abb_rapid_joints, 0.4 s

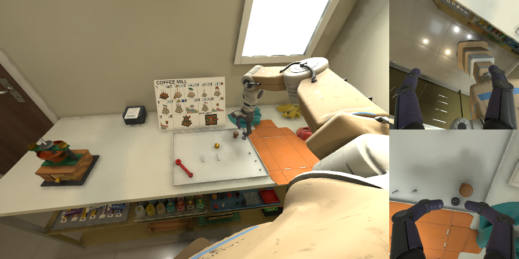R joints 100 56 -129 54 -67 23 113, 394 -585 72, 0 1 -100, 93 -37 -1, 35, tips 0 -26 130, 0 26 131. L joints 169 22 -142 99 -80 65 -132, 317 296 439, 0 0 -100, 0 -100 0, 126, tips 0 75 146, 0 -74 147. Torso joints 513. Base. Head -36 42. Camera 88 -51 589, 60 -43 -67, -58 -81 0
T_ROB_R: MoveAbsJ [100.0,55.5,-128.8,54.1,-66.6,22.6,113.3], vmax, fine, tool0;
T_ROB_R: g_MoveTo 35.4;
T_ROB_R: Set_thumb [0.0,-26.4,129.8];
T_ROB_R: Set_index [0.0,25.6,130.7];
T_ROB_L: MoveAbsJ [169.3,21.6,-141.7,98.7,-79.5,65.4,-131.6], vmax, fine, tool0;
T_ROB_L: g_MoveTo 126.1;
T_ROB_L: Set_thumb [0.0,74.5,146.0];
T_ROB_L: Set_index [0.0,-74.0,146.6];
Set_torso [513.0];
Set_base [0.0,0.0,0.0];
Set_head [-35.7,41.8];

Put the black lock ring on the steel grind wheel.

T_ROB_R: MoveAbsJ [94.6,53.5,-131.4,42.1,-63.5,29.0,109.2], vmax, fine, tool0;
T_ROB_R: g_MoveTo 35.8;
T_ROB_R: Set_thumb [0.0,-27.0,130.5];
T_ROB_L: MoveAbsJ [169.3,21.7,-141.7,98.7,-79.5,65.3,-131.7], vmax, fine, tool0;
Set_base [-0.1,-0.1,0.0];
